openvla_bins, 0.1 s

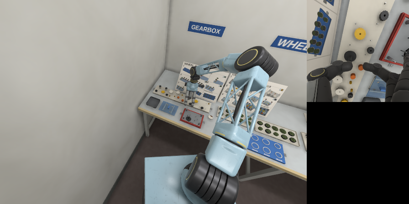R 339 -54 1164, -2 69 72, -21 71 -68, 25, tips 0 -26 158, 30 124 157, 0 23 160, -30 124 157. Base. Camera 931, 0 -63 -78

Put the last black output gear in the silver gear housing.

129 126 132 128 125 124 43 128 128 128 128 128 128 128 128 128 128 128 128 128 128 128
